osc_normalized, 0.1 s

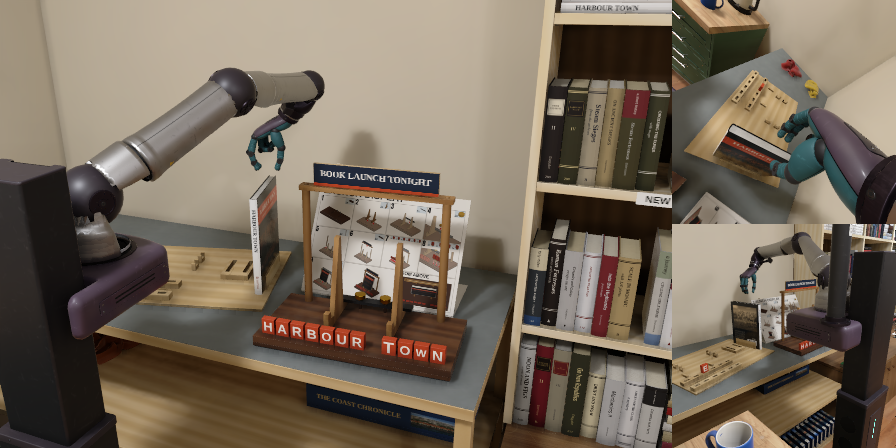R 664 -38 345, 0 1 -100, -18 98 1, 38, tips 15 20 124, 24 73 126, 7 73 126, -10 40 66, -21 39 60. Base. Camera -788 -826 802, 86 35 -36, 38 -93 -1

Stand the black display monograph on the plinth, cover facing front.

[0.014, 0.021, -0.073, 0.002, 0.003, 0.015, 0.21, 0.000, 0.000, 0.000, 0.000, 0.000, 0.000, 0.000, 0.000, 0.000, 0.000, 0.000, 0.000, 0.000, 0.000, 0.000, 0.000, 0.000, 0.000]
